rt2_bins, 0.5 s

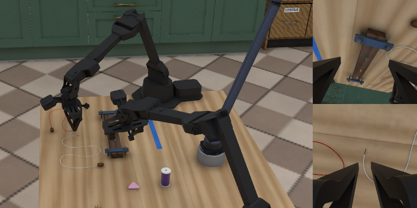R 452 -253 840, 1 -1 -100, -7 100 -1, 17. L 308 -72 899, -2 -54 -84, 99 9 -8, 66. Camera 670 1392 1888, -27 -83 -49, -96 29 5

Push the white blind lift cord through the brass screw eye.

0 137 127 119 129 126 138 189 128 128 128 128 128 128 0
